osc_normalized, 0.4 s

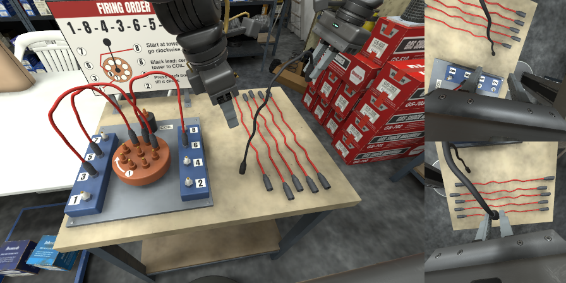R 549 -360 266, 5 27 -96, 99 11 9, 18. L 435 -105 258, 1 -32 -95, -100 -5 1, 56. Base. Head -10 48. Camera 128 -15 513, 66 -12 -74, -18 -98 0

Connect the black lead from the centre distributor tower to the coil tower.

[-0.072, -0.160, -0.166, 0.344, 0.076, -0.310, 1.00, 0.008, -0.200, -0.513, 0.094, 0.004, -0.001, -0.02, 0.000, 0.000, 0.000, 0.000, 0.000]
